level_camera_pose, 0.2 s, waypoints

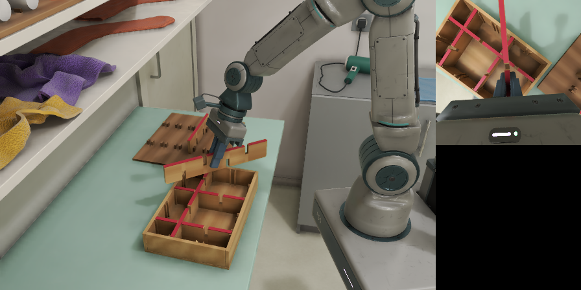R -20 585 869, -33 93 -15, -42 0 91, 7. Base. Camera 1561, -1 53 85, 100 1 0
R495646467467593485458500591007 B500500500

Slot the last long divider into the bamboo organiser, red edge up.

R495646463470593479443500582000
